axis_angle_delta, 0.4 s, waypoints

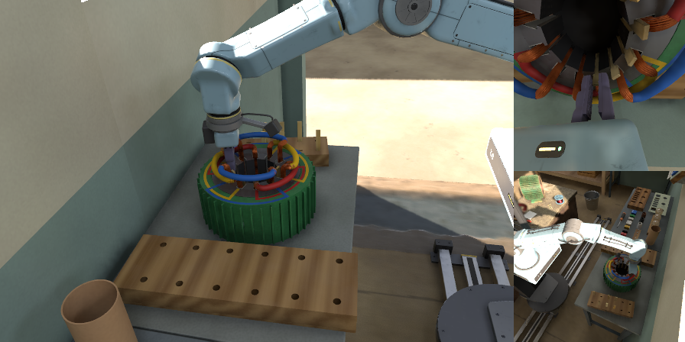R 723 200 123, 0 -2 -100, -26 96 -2, 10. Base. Camera 471 864 561, 24 -80 -55, -97 -24 -8

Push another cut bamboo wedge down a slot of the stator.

position: 0.0 0.1 0.0; rotation: -0.82 -0.55 -0.15 0.2; gripper: 2.5
base: 0.0 0.1 0.0
